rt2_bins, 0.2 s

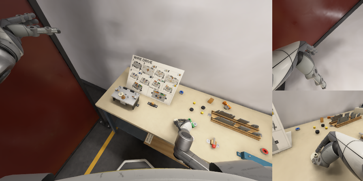R 430 -324 21, 61 19 -77, 28 -96 -2, 12, tips 15 29 134, 17 67 136, 6 47 79, -11 44 71. L 552 290 635, 83 -56 -10, -56 -82 -7, 104, tips 9 10 133, 25 -112 135, 6 -113 135, -11 -113 131. Base. Camera 128 -3 781, 62 -3 -78, -5 -100 0

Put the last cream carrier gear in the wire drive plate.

0 128 128 129 128 128 128 255 129 134 126 129 122 126 128 128 127 128 128 127 128 128 128 128 128 128 0 128 128 128 128 128 128 128 128 128 128 128 128 128 128 128
